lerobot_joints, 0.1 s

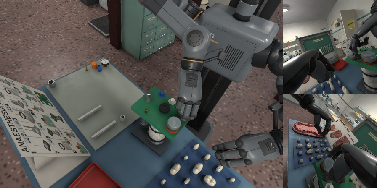R joints 115 64 -91 132 80 -56 68, 469 30 243, -1 -1 -100, 84 54 -1, 52, tips 17 13 124, 27 81 125, 6 80 124, -13 40 67. L joints 11 43 7 135 66 -68 22, 529 177 236, 23 -53 -82, -84 32 -44, 0, tips 15 -38 123, 24 -49 124, 6 -50 124, -13 -51 121. Torso joints 611. Base. Camera 849 101 723, -53 -35 -77, -63 78 7
{"right_j1.pos": 114.7, "right_j2.pos": 64.3, "right_j3.pos": -91.0, "right_j4.pos": 132.5, "right_j5.pos": 80.4, "right_j6.pos": -55.9, "right_j7.pos": 68.0, "right_grip.pos": 54, "right_thumb_x.pos": 16.7, "right_thumb_y.pos": 12.6, "right_thumb_z.pos": 123.5, "right_index_x.pos": 26.6, "right_index_y.pos": 80.8, "right_index_z.pos": 124.6, "right_middle_x.pos": 5.6, "right_middle_y.pos": 80.4, "right_middle_z.pos": 124.5, "right_ring_x.pos": -13.1, "right_ring_y.pos": 40.2, "right_ring_z.pos": 66.5, "left_j1.pos": 11.3, "left_j2.pos": 42.5, "left_j3.pos": 7.3, "left_j4.pos": 135.4, "left_j5.pos": 65.9, "left_j6.pos": -67.7, "left_j7.pos": 22.3, "left_grip.pos": 0, "left_thumb_x.pos": 15.4, "left_thumb_y.pos": -38.2, "left_thumb_z.pos": 122.7, "left_index_x.pos": 23.6, "left_index_y.pos": -48.8, "left_index_z.pos": 124.3, "left_middle_x.pos": 5.6, "left_middle_y.pos": -50.1, "left_middle_z.pos": 124.0, "left_ring_x.pos": -13.0, "left_ring_y.pos": -51.5, "left_ring_z.pos": 121.0, "t1.pos": 611.0, "forward.pos": 0.0, "left.pos": 0.0, "turn_left.pos": 0.0}

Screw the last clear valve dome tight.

{"right_j1.pos": 109.1, "right_j2.pos": 67.2, "right_j3.pos": -85.9, "right_j4.pos": 128.6, "right_j5.pos": 95.2, "right_j6.pos": -47.0, "right_j7.pos": 33.0, "right_grip.pos": 55, "right_thumb_x.pos": 16.4, "right_thumb_y.pos": 11.7, "right_thumb_z.pos": 123.3, "right_index_x.pos": 26.9, "right_index_y.pos": 80.3, "right_index_z.pos": 124.6, "right_middle_x.pos": 5.6, "right_middle_y.pos": 82.2, "right_middle_z.pos": 124.3, "right_ring_x.pos": -13.2, "right_ring_y.pos": 40.2, "right_ring_z.pos": 66.7, "left_j1.pos": 11.3, "left_j2.pos": 42.6, "left_j3.pos": 7.3, "left_j4.pos": 135.6, "left_j5.pos": 65.9, "left_j6.pos": -67.8, "left_j7.pos": 22.4, "left_grip.pos": 0, "left_thumb_x.pos": 15.8, "left_thumb_y.pos": -41.2, "left_thumb_z.pos": 122.4, "left_index_x.pos": 23.6, "left_index_y.pos": -51.7, "left_index_z.pos": 124.3, "left_middle_x.pos": 5.6, "left_middle_y.pos": -49.9, "left_middle_z.pos": 123.3, "left_ring_x.pos": -13.5, "left_ring_y.pos": -52.1, "left_ring_z.pos": 121.1, "t1.pos": 610.9, "forward.pos": 0.1, "left.pos": 0.0, "turn_left.pos": 0.0}
